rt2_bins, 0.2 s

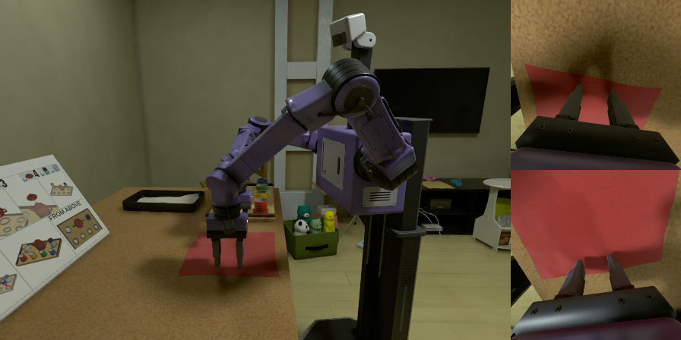R 464 72 27, 0 0 -100, 99 -16 0, 42. L 495 266 26, 0 0 -100, 99 -16 0, 45. Base. Camera 505 924 410, -12 -97 -22, -99 12 -1

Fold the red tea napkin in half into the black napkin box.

0 127 128 122 128 128 128 140 128 128 122 128 128 128 132 128 128 128
